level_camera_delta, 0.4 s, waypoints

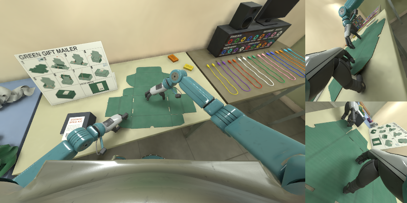R 20 550 379, -2 100 8, -100 -2 0, 90, tips 14 -6 124, 21 99 125, 4 99 125. L -170 558 212, 17 95 27, -59 32 -74, 29, tips 16 -16 107, 16 -78 108, 6 -44 74. Base. Head 0 57. Camera 566, 0 84 54, 100 0 0

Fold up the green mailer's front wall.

R503522495497502498484t514513501i500500500m499500502 L545499509507474488500t501500500i500500500m500500500
